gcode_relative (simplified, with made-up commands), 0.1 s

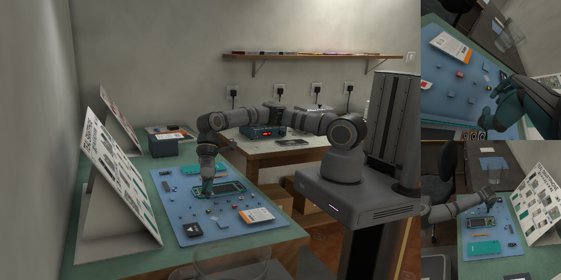R 537 -1 35, 0 -2 -100, 44 90 -2, 11, tips 14 23 90, 14 56 92, 6 36 62. Base. Camera 804 749 452, -32 -90 -30, -94 33 1

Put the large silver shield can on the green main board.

G91 G1 X2.4 Y11.7 Z-4.5 A0.4 B-0.5 C-3.4 S11.0
